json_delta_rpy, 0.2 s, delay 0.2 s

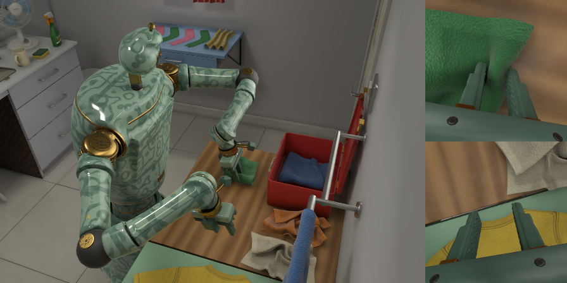R 510 -275 151, 21 25 -95, 98 -6 20, 39. L 445 85 25, 24 7 -97, -3 -100 -8, 25. Base. Camera 752 -948 1026, -29 74 -61, 94 34 -4

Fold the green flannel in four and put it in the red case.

{"left": {"position": {"x": 0.2, "y": 1.9, "z": 0.1}, "rotation": {"roll": -0.4, "pitch": 0.2, "yaw": 0.1}, "grip": 0.16}}
